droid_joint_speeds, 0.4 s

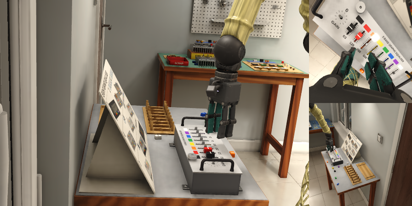R joints 145 10 -11 117 -5 -26 14, 638 -372 116, 1 0 -100, -42 -91 0, 37. Torso joints 602. Camera 1751 53 517, -83 -48 -28, -52 85 7

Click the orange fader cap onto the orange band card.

[0.21, 0.27, 0.03, 0.48, -0.94, 0.24, -1.07, 0.67, -0.002]
